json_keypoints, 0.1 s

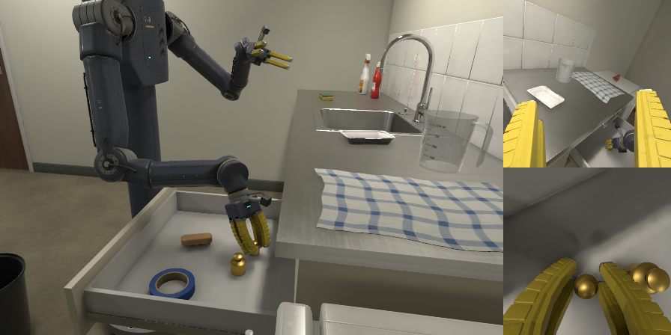R 577 -417 33, 41 -27 -87, -55 -84 0, 28. L 553 70 554, 68 -73 -7, -65 -65 40, 110. Camera 699 -1206 586, -17 92 -35, 98 19 2
{"right": {"points": [527.9, -385.6, 137.5, 589.8, -397.3, 32.5, 563.4, -437.6, 32.5]}, "left": {"points": [471.9, 157.9, 562.8, 511.1, 28.3, 580.2, 595.9, 112.3, 528.5]}}

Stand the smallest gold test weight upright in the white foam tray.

{"right": {"points": [526.3, -384.3, 178.0, 581.5, -407.6, 73.5, 570.6, -424.7, 73.5]}, "left": {"points": [471.8, 158.0, 562.8, 510.9, 28.4, 580.3, 595.8, 112.4, 528.6]}}
